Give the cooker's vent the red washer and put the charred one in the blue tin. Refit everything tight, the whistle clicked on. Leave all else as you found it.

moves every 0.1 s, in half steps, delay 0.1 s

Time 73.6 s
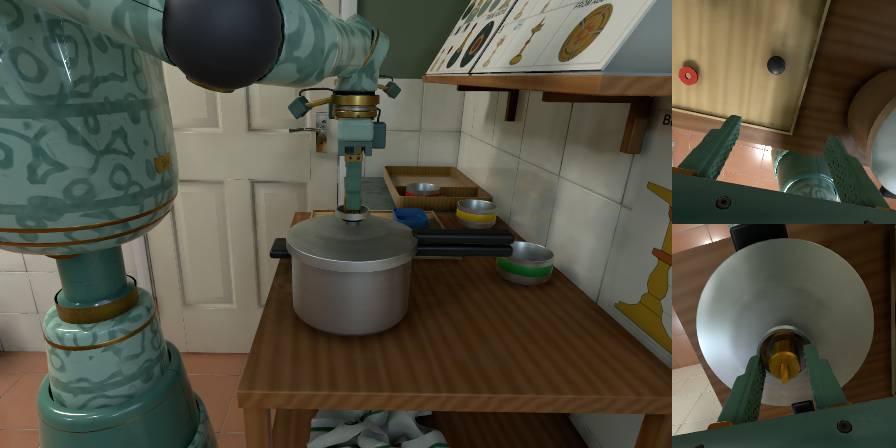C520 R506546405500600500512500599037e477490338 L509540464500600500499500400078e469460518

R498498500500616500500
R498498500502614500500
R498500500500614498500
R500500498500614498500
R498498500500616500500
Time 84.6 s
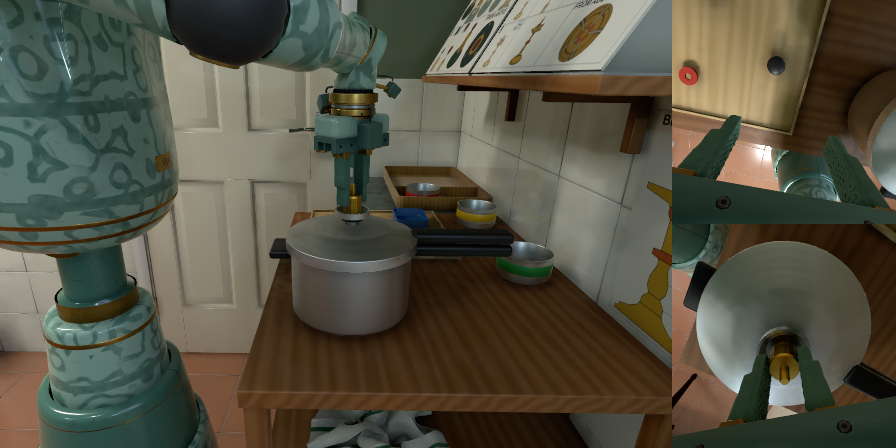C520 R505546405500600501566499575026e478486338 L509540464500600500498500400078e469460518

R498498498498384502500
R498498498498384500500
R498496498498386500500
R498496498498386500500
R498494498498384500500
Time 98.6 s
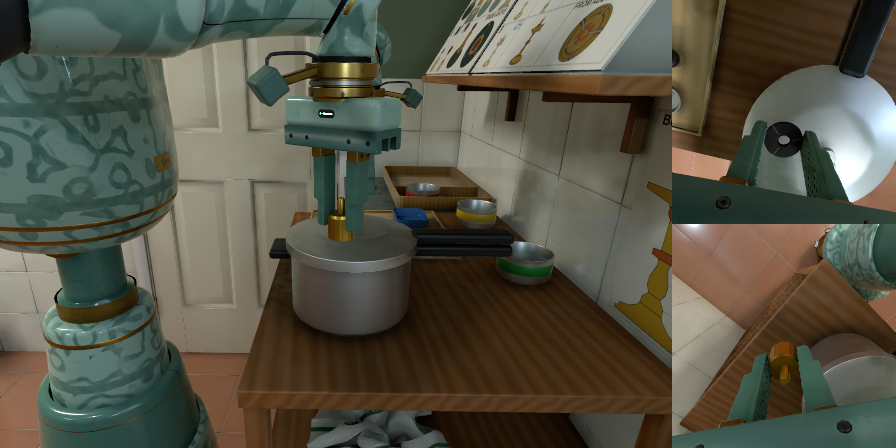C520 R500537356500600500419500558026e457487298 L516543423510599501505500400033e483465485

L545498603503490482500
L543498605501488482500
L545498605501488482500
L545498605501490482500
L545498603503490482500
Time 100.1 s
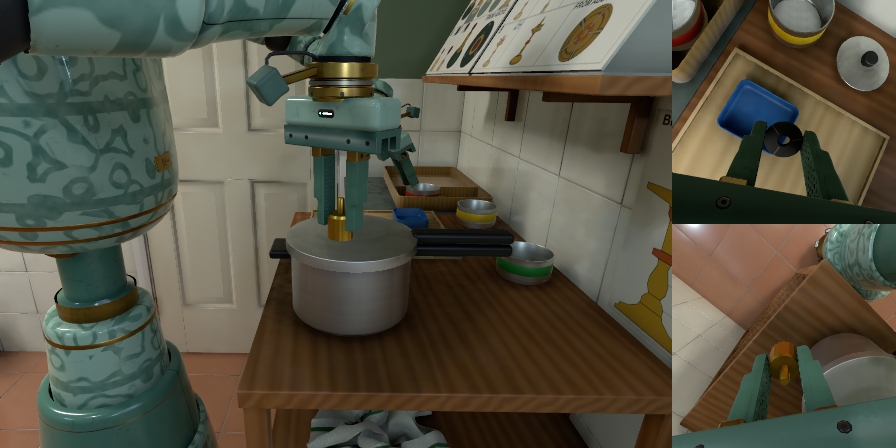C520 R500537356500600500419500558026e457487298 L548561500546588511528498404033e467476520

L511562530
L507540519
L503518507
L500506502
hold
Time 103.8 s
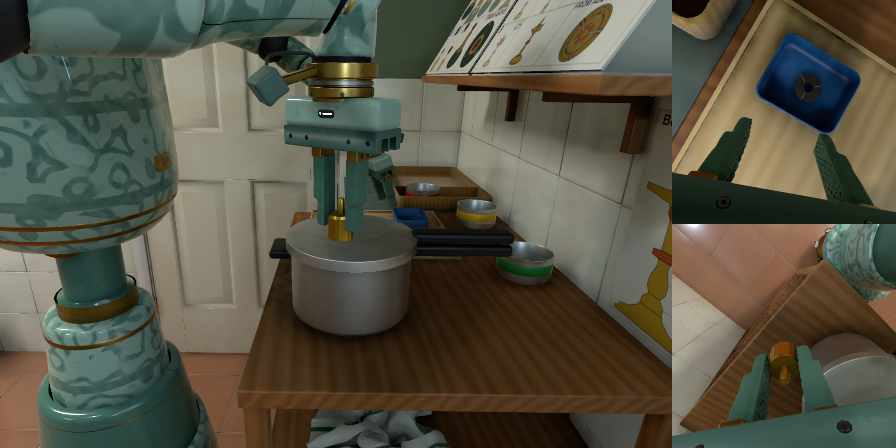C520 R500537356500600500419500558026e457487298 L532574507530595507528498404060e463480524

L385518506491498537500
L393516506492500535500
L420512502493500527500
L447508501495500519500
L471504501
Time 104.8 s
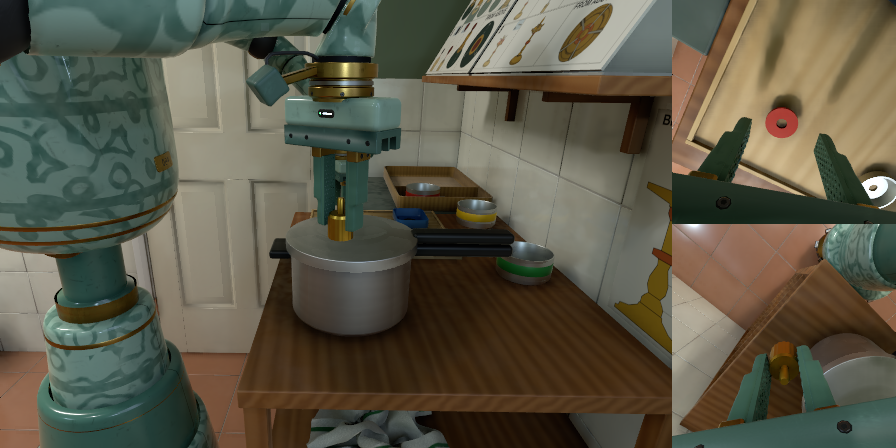C520 R500537356500600500419500558026e457487298 L505579508500600500530500404060e455478532

L500532502
L498528502
L500518502
L500512500
L500504500
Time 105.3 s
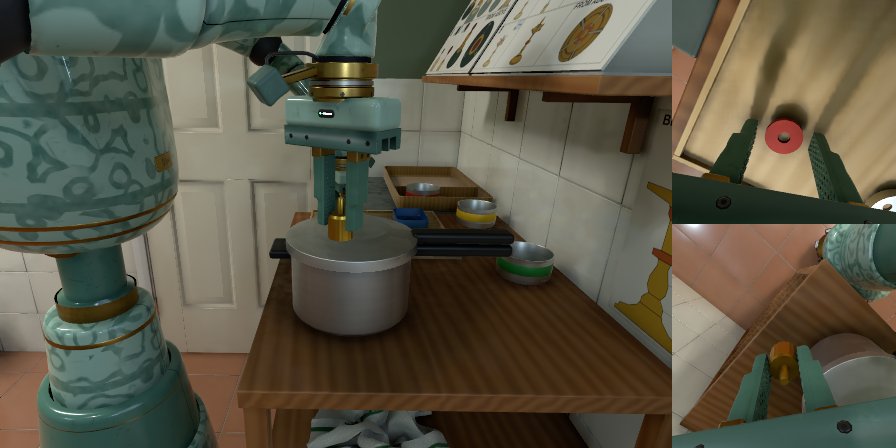C520 R500537356500600500419500558026e457487298 L505586509500600500530500404049e456482529

hold
hold
L500500500500500500479
hold
hold
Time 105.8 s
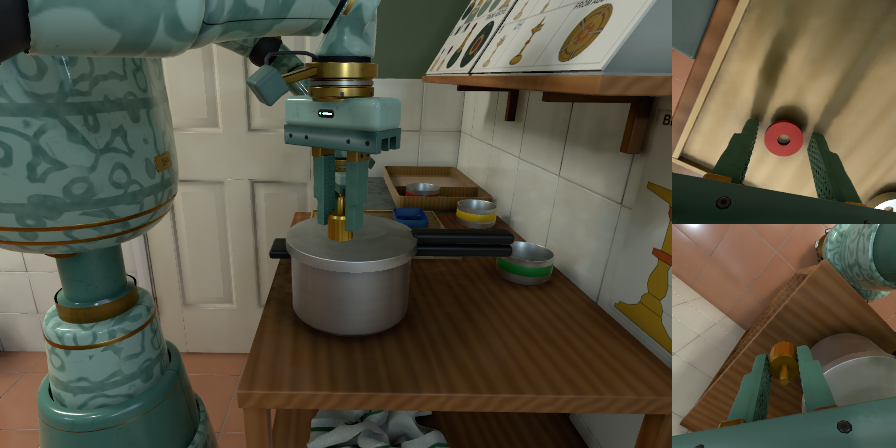C520 R500537356500600500419500558026e457487298 L505587509500600500530500404033e457483529

L498498500
L498496500
L500484500500500500495
L500470502
L500466502
L498470500
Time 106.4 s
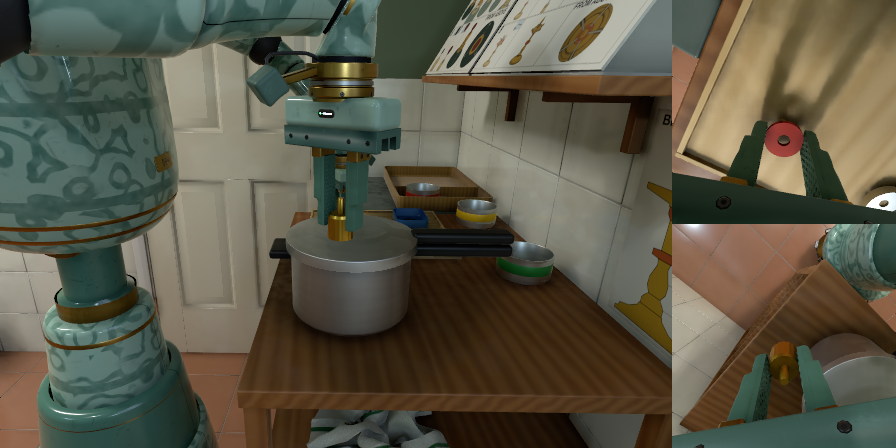C520 R500537356500600500419500558026e457487298 L505583509500600500530500404032e456481530

L500482500
hold
hold
hold
L498484489500502500500
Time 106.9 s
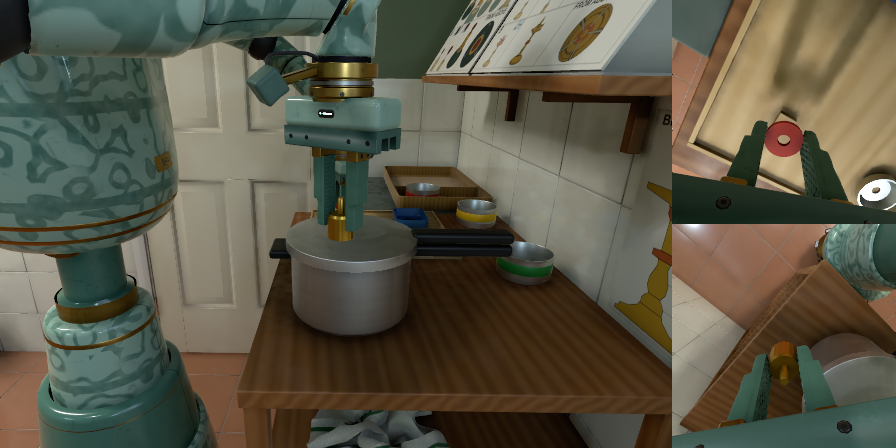C520 R500537356500600500419500558026e457487298 L505580509500600500530500404032e455478532

L498468475500508500500
L499446459500512500500
L499430447500516500500
L499420439500518500500
L499418435500520502500
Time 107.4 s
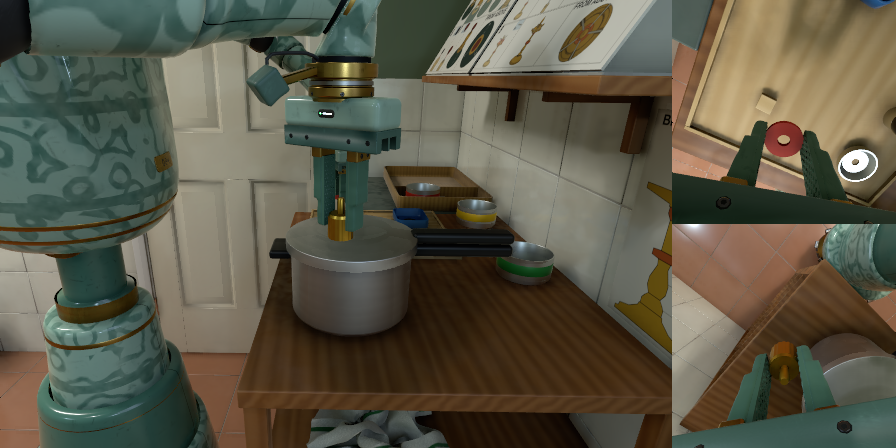C520 R500537356500600500419500558026e457487298 L505569501501600500522500402032e455473533

L498420429500522502500
L499426423500522502500
L501436413500520500500
L500446407500516500500
L501460401500510500500
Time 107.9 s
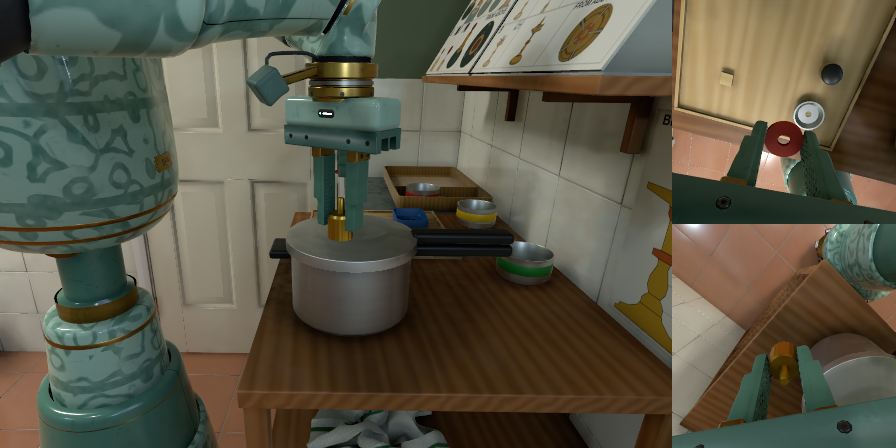C520 R500537356500600500419500558026e457487298 L505550482500600500503500400032e461463529

L502472397
L503484393
L501492392
L503498393
L503502393
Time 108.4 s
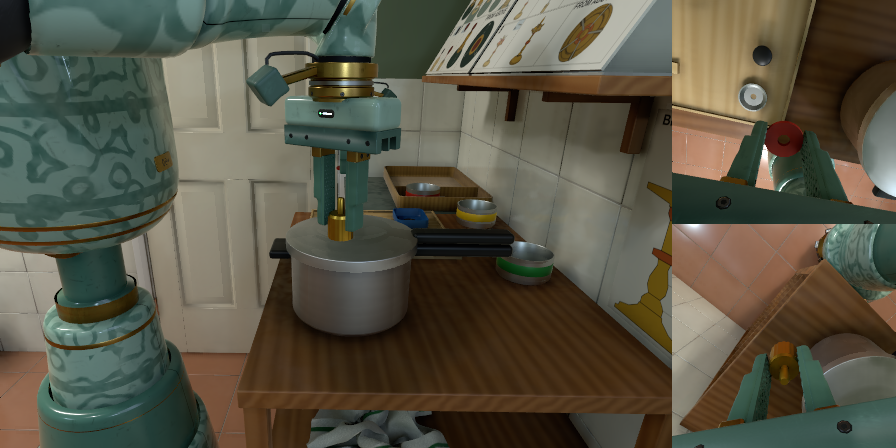C520 R500537356500600500419500558026e457487299 L506543455500600501499501400032e473461512

L503504393
L503504393498500500500
L503502393
L502504395
L501502399
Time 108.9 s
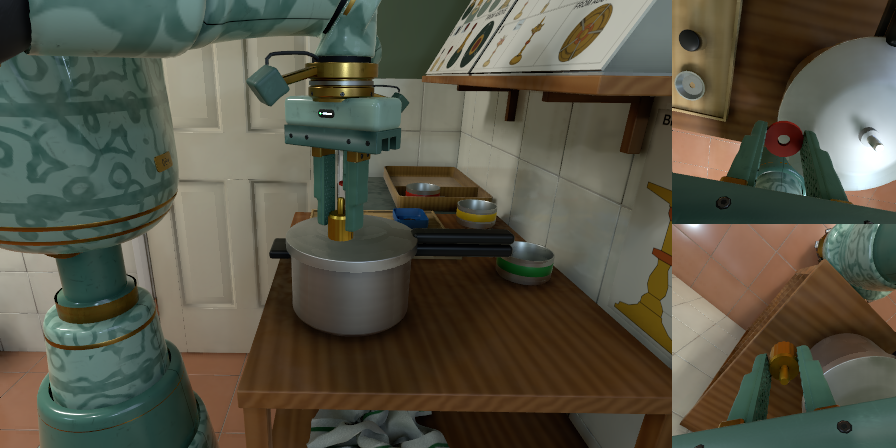C520 R500537356500600500419500558026e457487298 L507544427500600501499501400032e483465489

L502502409
L502502431
L501502458
L501500482
hold
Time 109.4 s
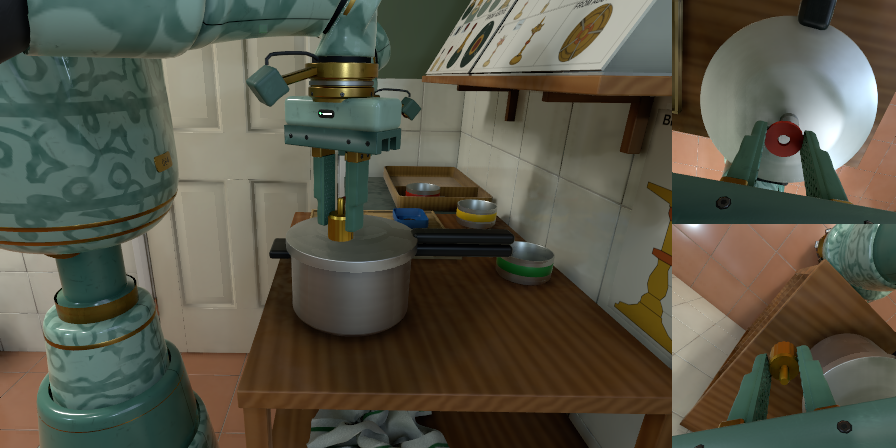C520 R500537356500600500419500558026e457487298 L508545406500600500499500400032e484467469

hold
hold
L500500500
L500504500
L498508500
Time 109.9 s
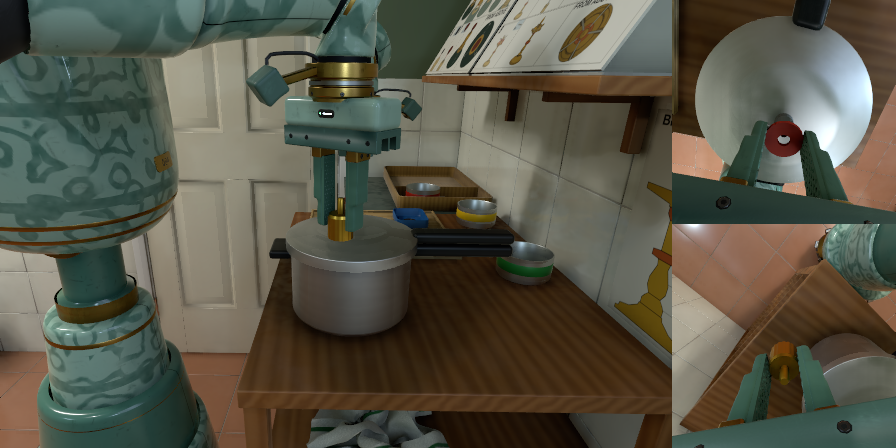C520 R500537356500600500419500558026e457487298 L508545405500600500499500400032e484467469

L498510500
L500510500
L500510502
L500510502
L498510502
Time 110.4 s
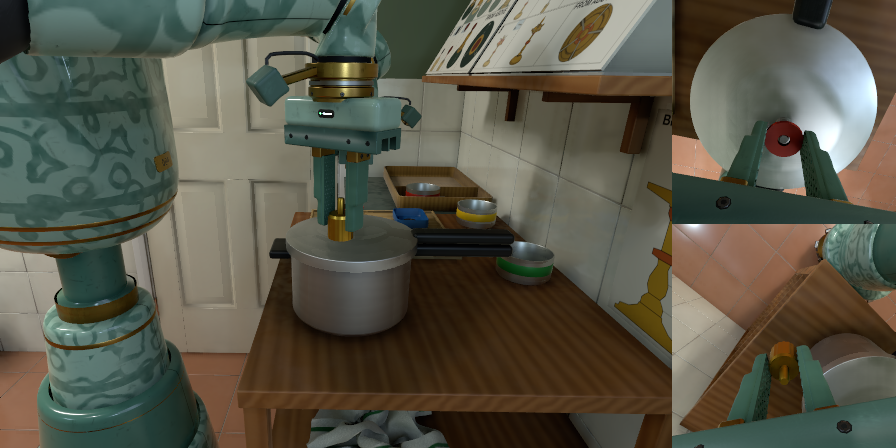C520 R500537356500600500419500558026e457487298 L508548405500600500499500400032e484469468

L498510500
L498510500
L500510500
L500510500
L498508500500500500518
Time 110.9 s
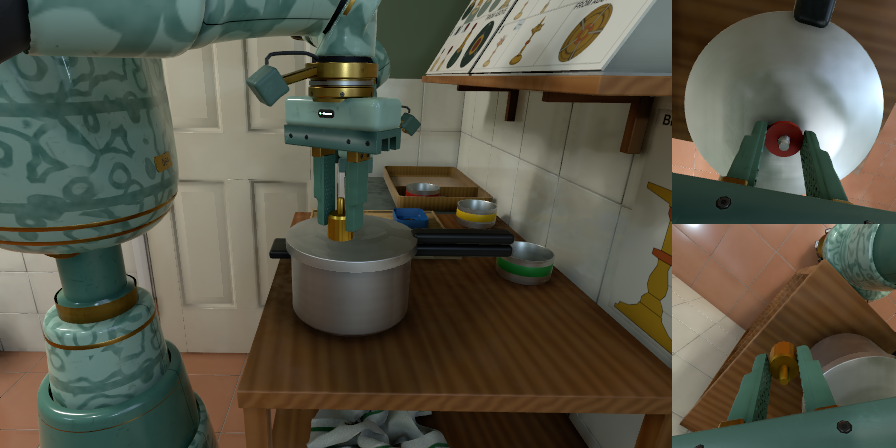C520 R500537356500600500419500558026e457487298 L508551405500600500499500400032e484471468

L498504500
hold
hold
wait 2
L500480500
L499462506500500500528
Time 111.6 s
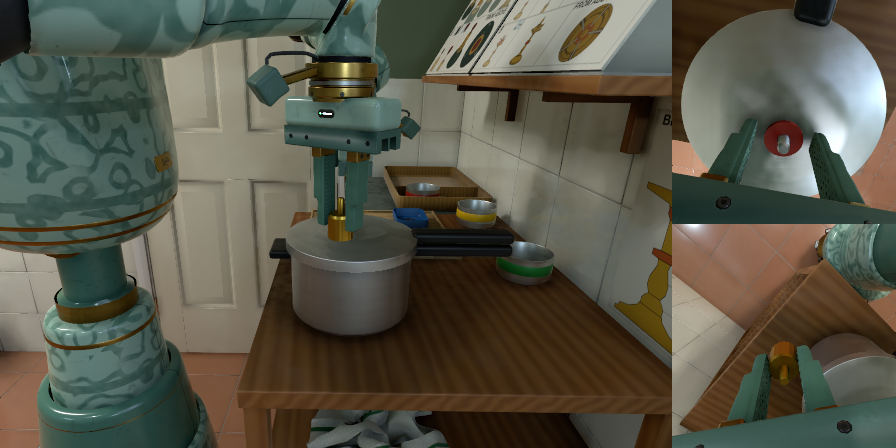C520 R500537356500600500419500558026e457487298 L508552405500600500499500400050e484472468

L495456528
L493462554
L490476581
L488490603
L484498613
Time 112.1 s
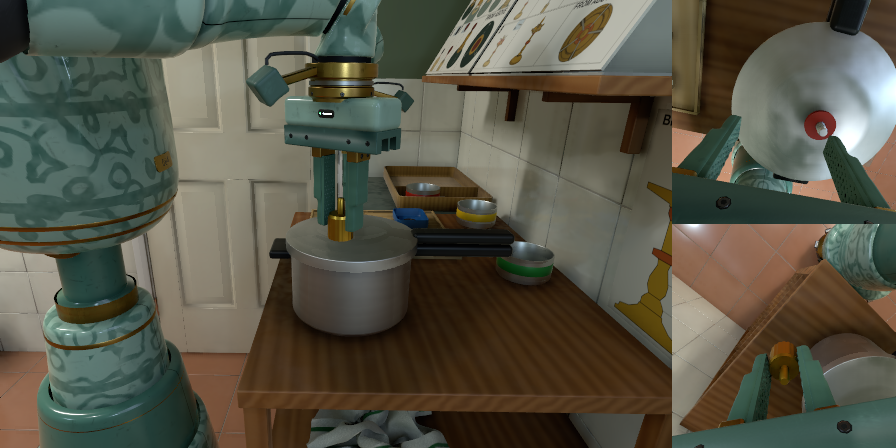C520 R500537356500600500419500558026e457487298 L506543418500600500499500400078e484464479

L484500613
L485502611
L487506611
L485516611
L485528607
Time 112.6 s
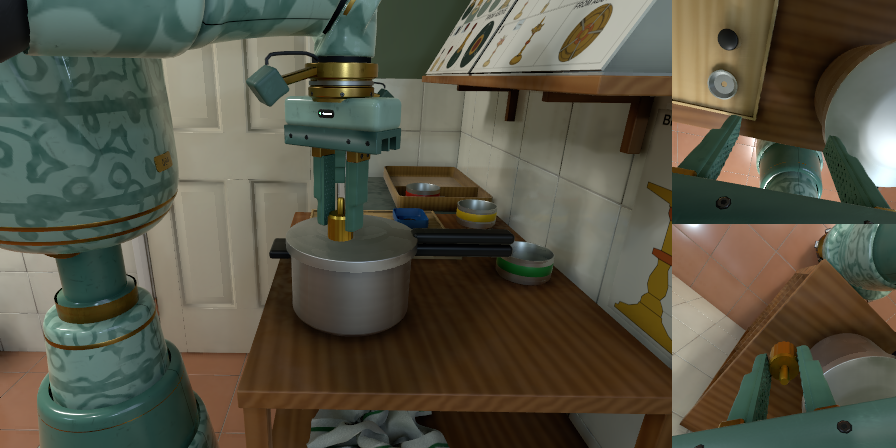C520 R500537356500600500419500558026e457487298 L503543447500600499499500400078e477461505

L487548597
L489566583
L494586560
L497598540
L498600524
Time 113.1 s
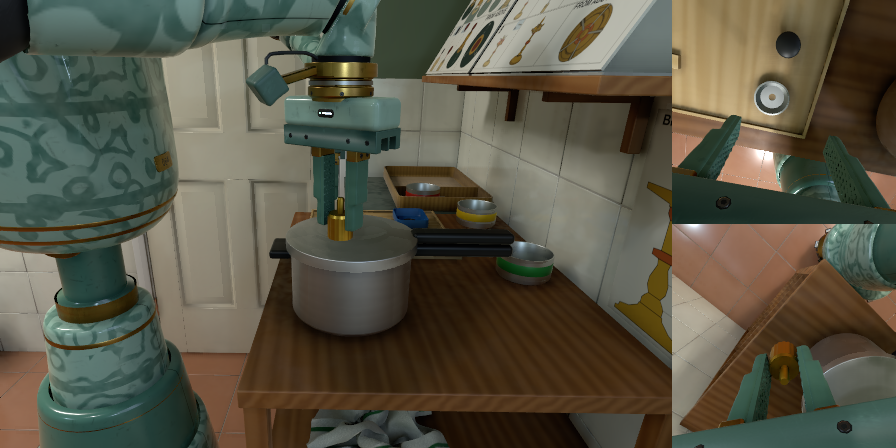C520 R500537356500600500419500558026e457487298 L500560468500600500499500400078e468467520

L497592518
L498568510
L499544506
L500522502
hold
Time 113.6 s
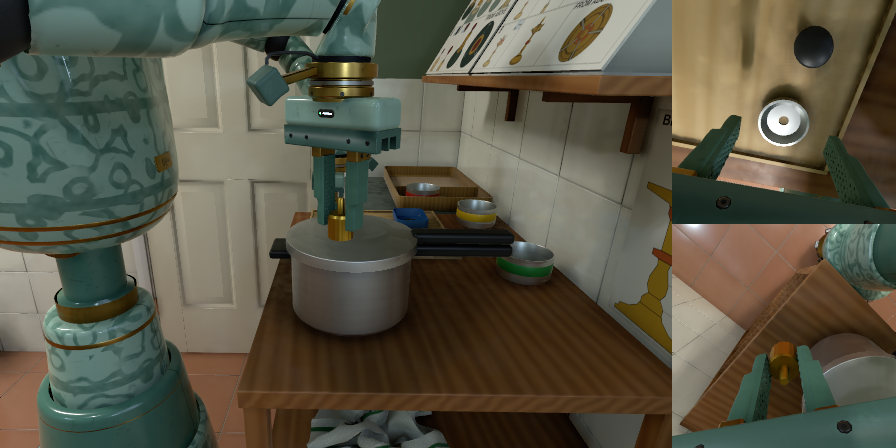C520 R500537356500600500419500558026e457487298 L500579472500600500499500400078e468479518

hold
L500498500
L500500500500500500491
L500512500
L498526500
L498532500
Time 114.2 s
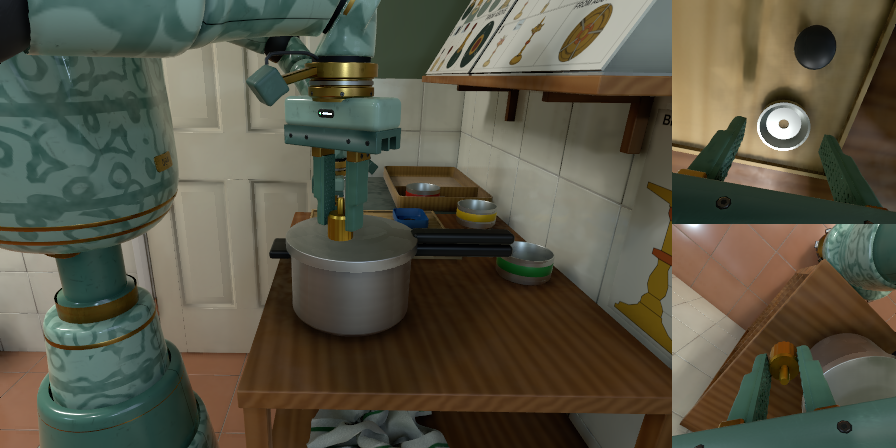C520 R500537356500600500419500558026e457487298 L500581472500600500499500400069e468480517

L498528500
L498518500
L498510500
L500504500
hold
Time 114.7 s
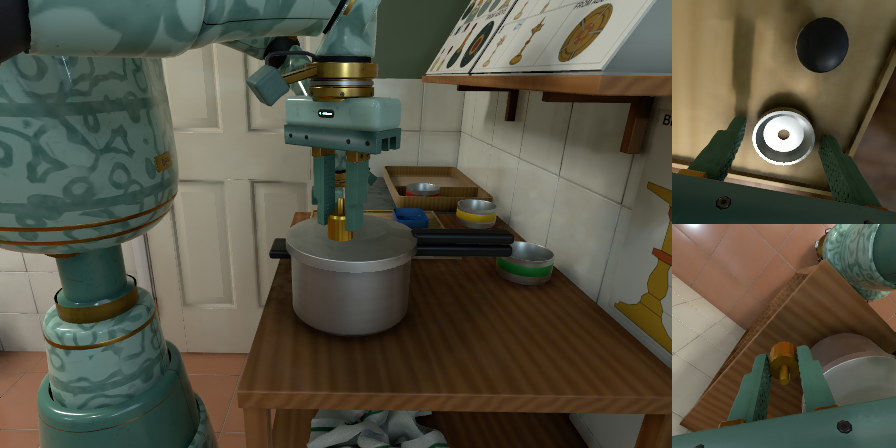C520 R500537356500600500419500558026e457487298 L500587472500600500499500400069e468485515

hold
L498500500500500500478
hold
hold
hold
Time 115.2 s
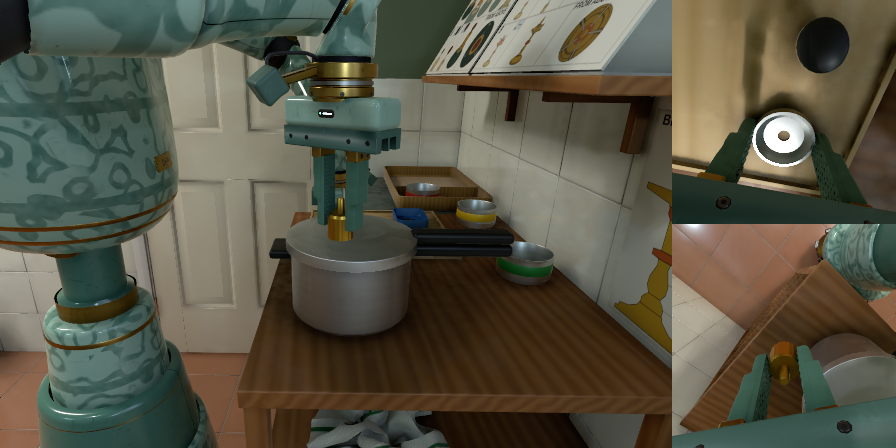C520 R500537356500600500419500558026e457487298 L500587472500600500499500400053e468485515

L500496500
L500484500
L500470500
L500466500
L498470502
L498482500
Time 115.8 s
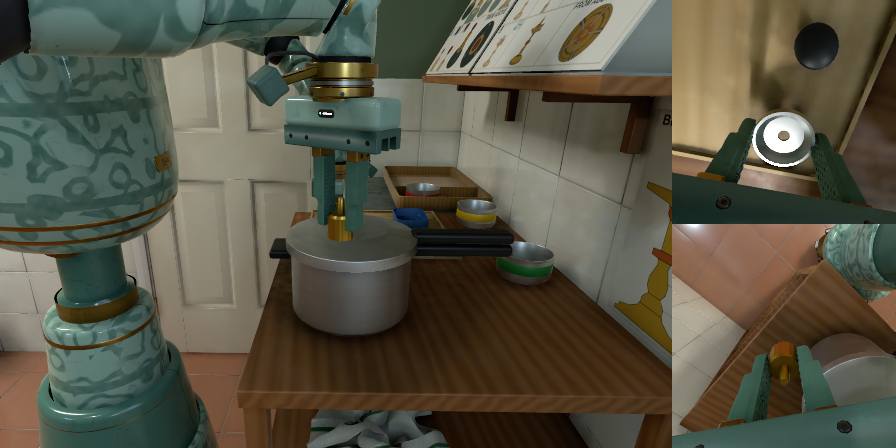C520 R500537356500600500419500558026e457487298 L500581472500600500499500400053e468482517

L498492500
L500498500
hold
L500496500
L500482498
L501464494
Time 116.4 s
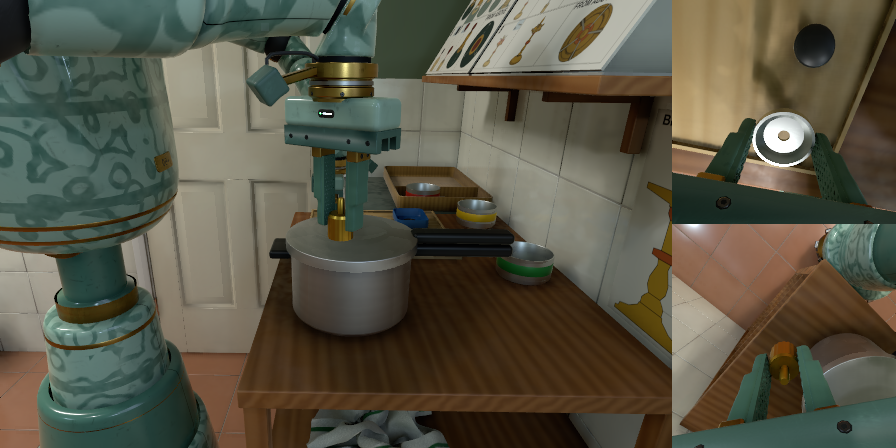C520 R500537356500600500419500558026e457487298 L500579472500600500499500400053e468480518

L500438490
L498418487500500500500
L499404484
L500400480
L502406464
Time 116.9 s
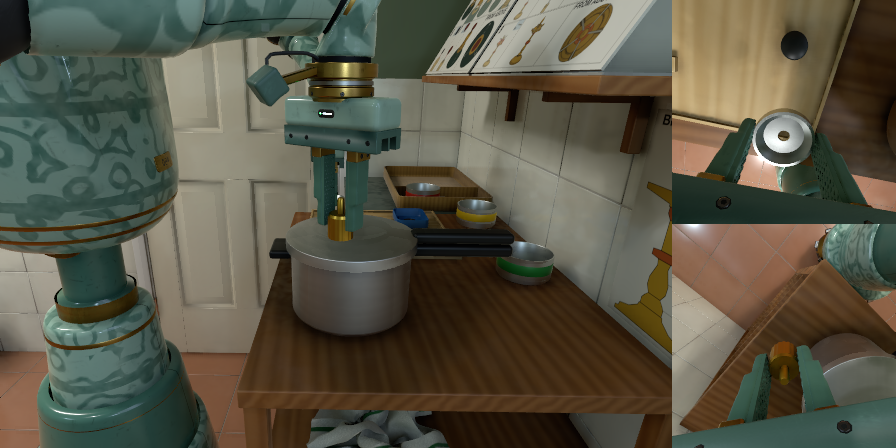C520 R500537356500600500419500558026e457487298 L500560468501600500499500400053e467470521

L506418444
L508436422
L510454408
L511472400
L512486397
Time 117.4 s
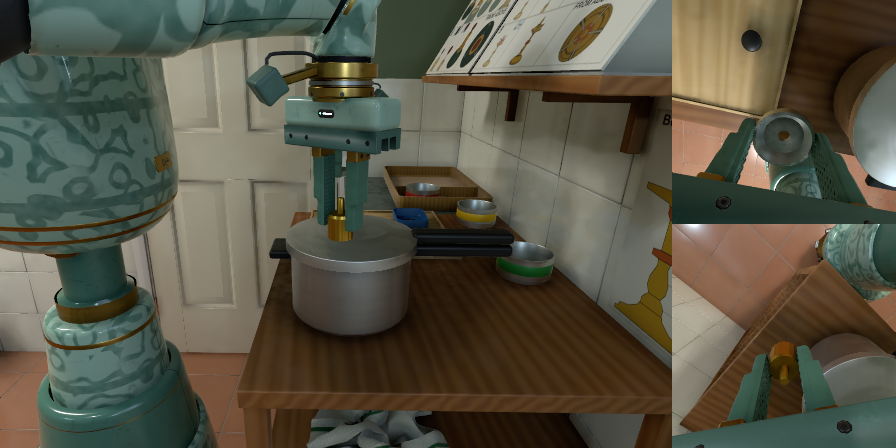C520 R500537356500600500419500558026e457487298 L502542450500600500499500400053e474460512

L512498397
L512502397
L512504397
L512504395
L513504403
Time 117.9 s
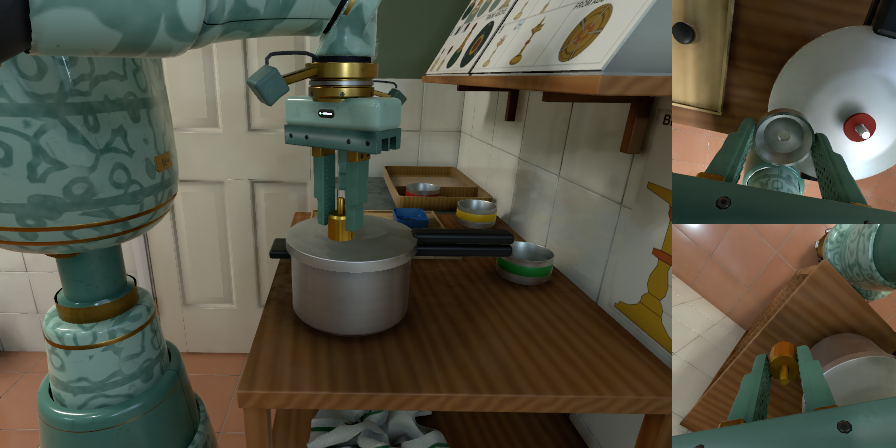C520 R500537356500600500419500558026e457487299 L506542423499600501499501400053e483462489

L511504415
L507502436
L505502458
L503500482
L501500496
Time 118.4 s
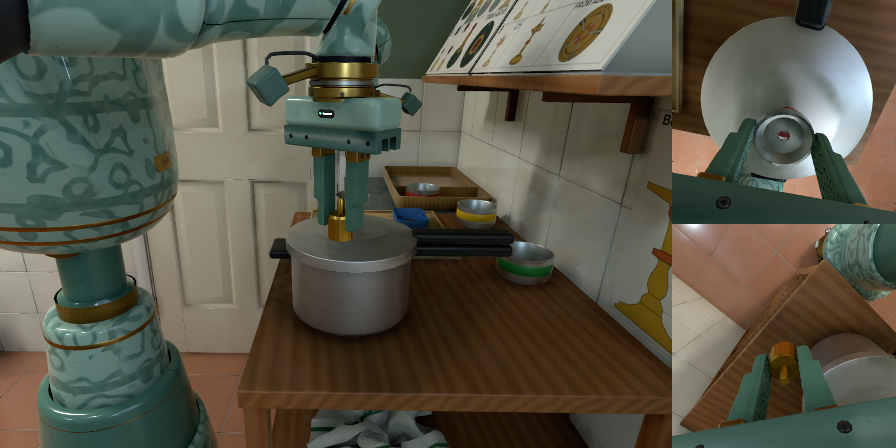C520 R500537356500600500419500558026e457487298 L508543405500600500499500400053e484465469

hold
hold
hold
L500504500
L500508500
L498510500
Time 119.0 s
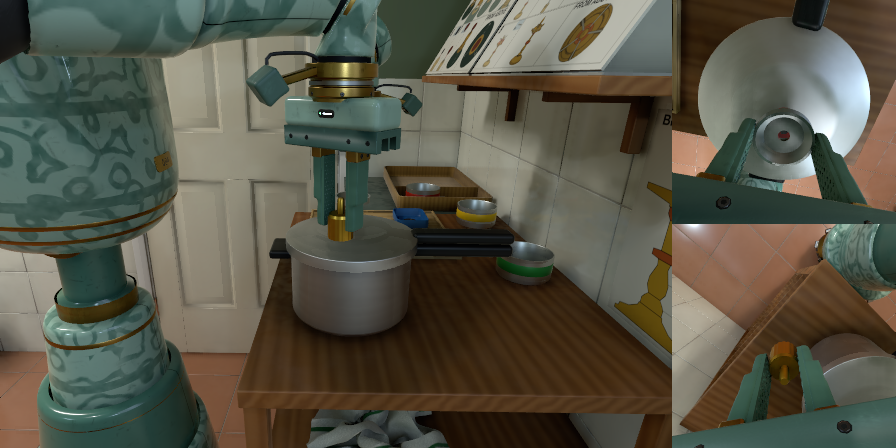C520 R500537356500600500419500558026e457487298 L508544405500600500499500400053e484466469

L498510500
L500508500
L500508502
L498510502
L498510500
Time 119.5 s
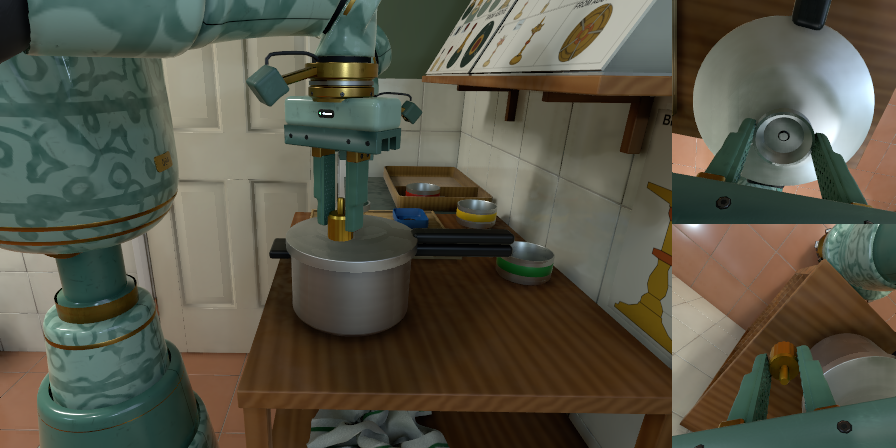C520 R500537356500600500419500558026e457487298 L508546405500600500499500400053e484467468

L500510500
L500508500500500500517
L498506500
hold
hold
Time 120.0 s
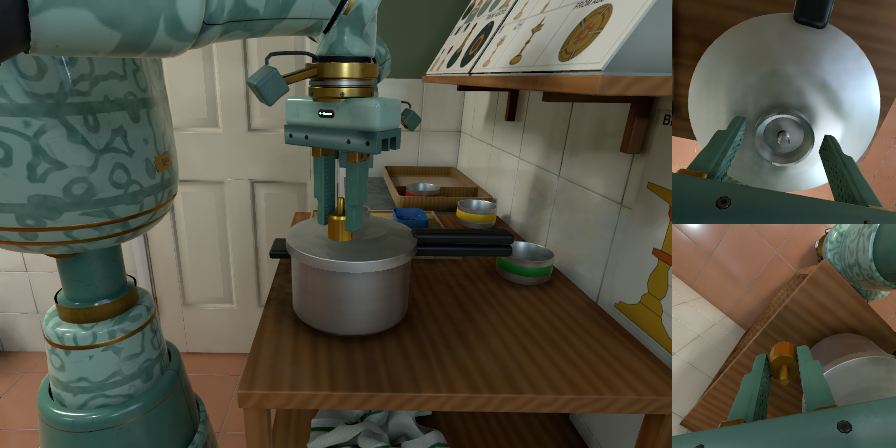C520 R500537356500600500419500558026e457487298 L508549405500600500499500400070e484469468

hold
hold
L500480500
L501466506
L507464532
L511472563e501486561
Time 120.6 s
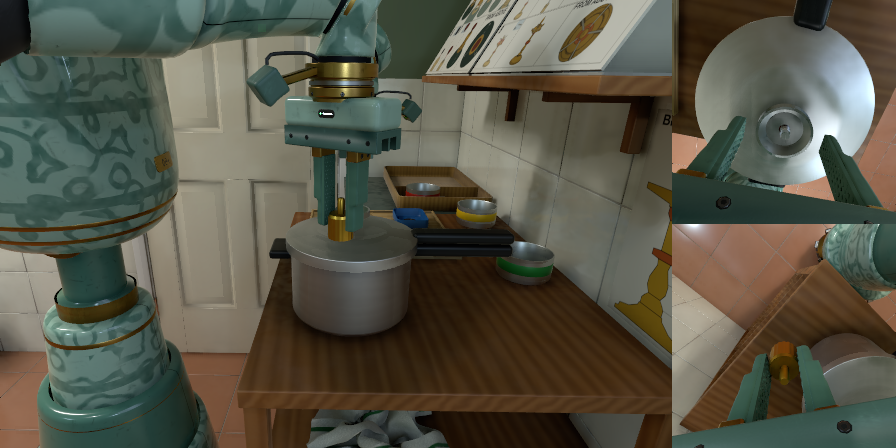C520 R500537356500600500419500558026e457487298 L508545406500600500498500400070e484467469

L517484588e498492581
R499498504 L519496601e491490588
R501498518 L520500605
R504498537 L519500603
R507500564 L520502605
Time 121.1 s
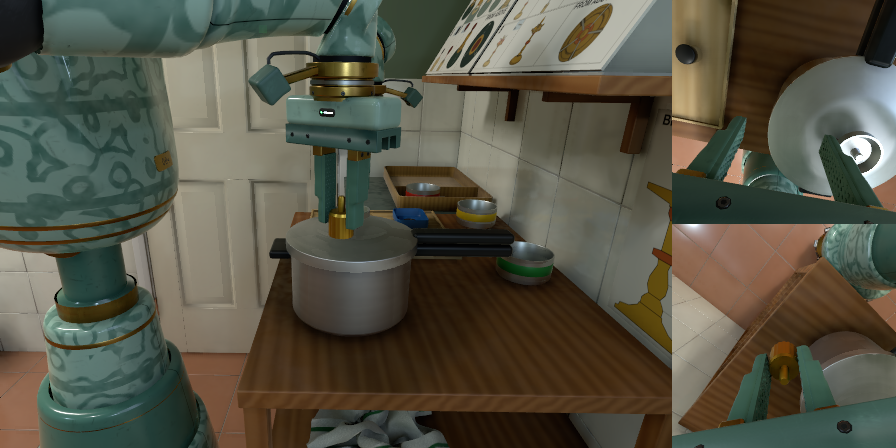C520 R500537358500600500419500558026e458487299 L513542430500600500499500400070e483463488

R511500585 L522506605
R513500600 L521514603
R514500606e549512582 L517524600
R514498606 L514542592
R512502604 L512560579
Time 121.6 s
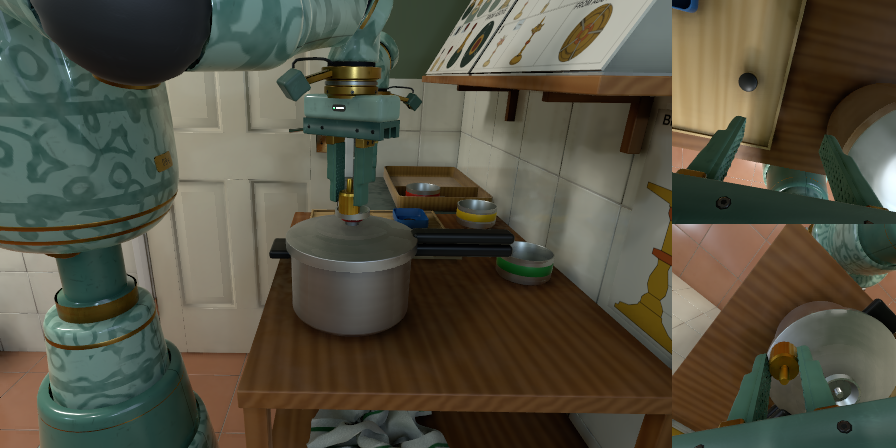C520 R503538382499600500419500558026e470489316 L518546457500600499499499400070e476463507

R509508597 L508580558
R507516587 L503592539
R503520562 L500594524
R500518536 L500584514
R499510516 L499562508
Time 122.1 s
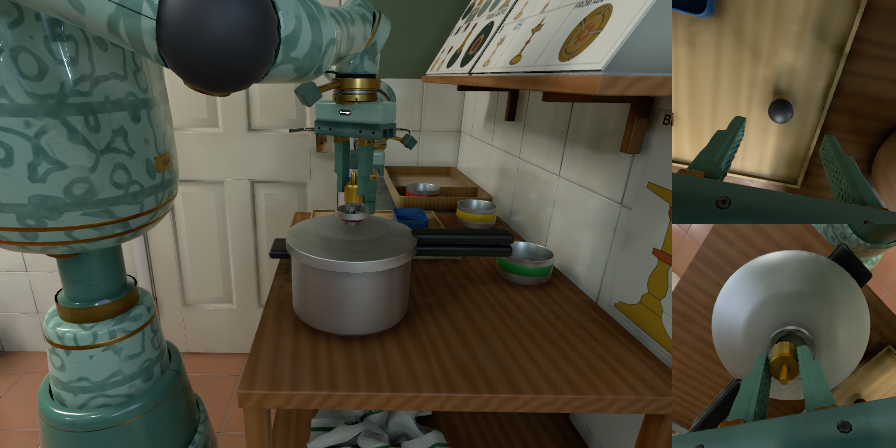C520 R506541403500600499419500558026e477491337 L520568469499600500499500400070e474475510

R499502504 L499540504
L500518502
hold
hold
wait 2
R498500500
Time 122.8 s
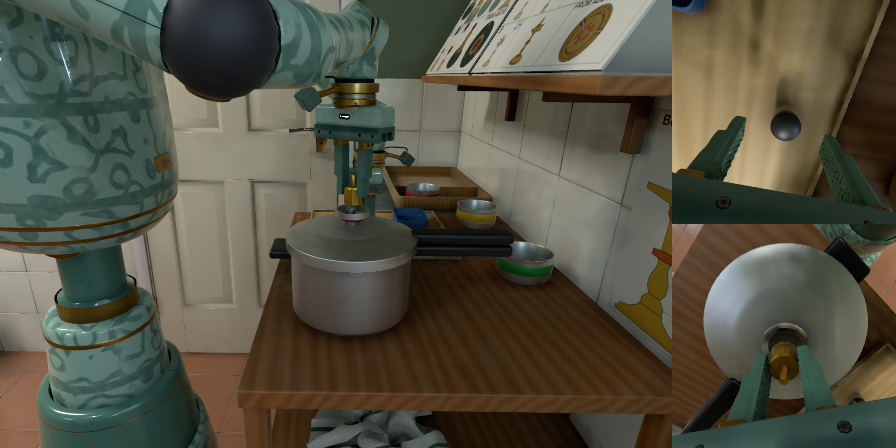C520 R506542405500600500419500558026e476492339 L520576471500600500499500400070e473481508

R498504500
R498508500
R500508500
R500508500
R498508500
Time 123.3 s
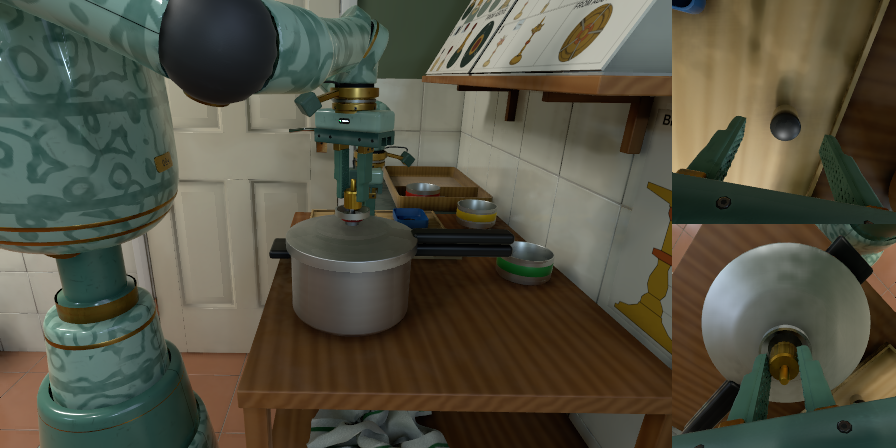C520 R506544404500600500419500558026e476493339 L520576470500600500499500400070e473481508

R498508502
R500506500
hold
R500498500
hold
hold
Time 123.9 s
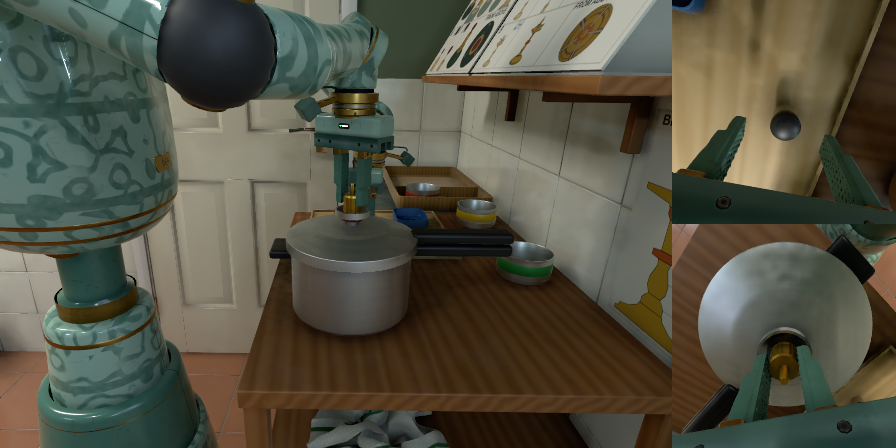C520 R506545405500600500419500558026e476494339 L520576470500600500499500400070e473481508

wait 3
R500500500500546498500
R500500500500594498500
R500500500500614498500
R500500500500614498500
R500500500500614498500
